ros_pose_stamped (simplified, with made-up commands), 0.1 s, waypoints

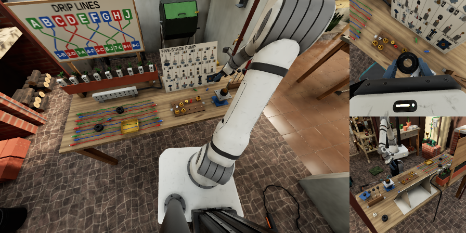R 598 -165 270, 27 37 -89, 80 -60 -1, 56. Base. Camera -8 147 788, 52 -3 -85, -5 -100 0
pose: {position: {x: 0.5977, y: -0.1651, z: 0.2702}, orientation: {x: -0.870, y: -0.434, z: -0.209, w: 0.108}}
gripper: {position: 0.0556}
base: {forward: 0.0000, left: 0.0000, turn_left: 0.000}

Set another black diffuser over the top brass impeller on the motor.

pose: {position: {x: 0.6019, y: -0.2183, z: 0.2800}, orientation: {x: -0.866, y: -0.443, z: -0.208, w: 0.106}}
gripper: {position: 0.0511}
